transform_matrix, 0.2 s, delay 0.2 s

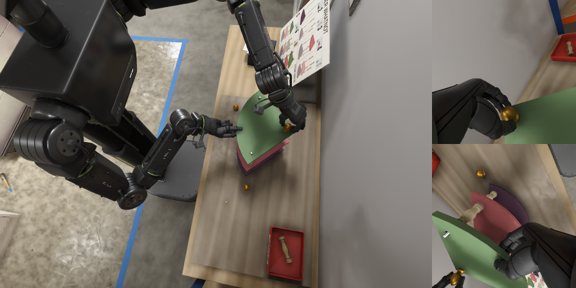R 461 -5 236, 97 25 3, 1 9 -100, 7, tips 13 31 103, 20 50 105, 5 51 105, -9 36 47, -18 35 43. L 618 15 263, 0 -1 -100, -93 37 0, 19, tips 13 -23 104, 20 -55 106, 5 -54 105, -9 -35 47, -18 -35 43. Base. Camera 491 -308 941, -14 32 -94, 98 17 -8
right matrix: 0.250 0.010 0.968 0.461 -0.965 0.086 0.248 -0.005 -0.081 -0.996 0.031 0.236; gripper: 0.007; thumb: 0.013 0.031 0.103; index: 0.020 0.050 0.105; middle: 0.005 0.051 0.105; ring: -0.009 0.036 0.047; little: -0.018 0.035 0.043
left matrix: -0.373 -0.928 0.000 0.618 -0.928 0.373 -0.005 0.015 0.005 -0.002 -1.000 0.263; gripper: 0.019; thumb: 0.013 -0.023 0.104; index: 0.020 -0.055 0.106; middle: 0.005 -0.054 0.105; ring: -0.009 -0.035 0.047; little: -0.018 -0.035 0.043
base: 0.000 0.000 0.000

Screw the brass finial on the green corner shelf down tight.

right matrix: 0.248 0.012 0.969 0.461 -0.965 0.087 0.246 -0.005 -0.081 -0.996 0.034 0.236; gripper: 0.000; thumb: 0.016 0.046 0.097; index: 0.018 0.041 0.102; middle: 0.004 0.043 0.101
left matrix: -0.789 -0.614 0.002 0.619 -0.614 0.789 -0.002 0.016 -0.001 -0.003 -1.000 0.263; gripper: 0.004; thumb: 0.013 -0.042 0.098; index: 0.018 -0.044 0.102; middle: 0.005 -0.047 0.102
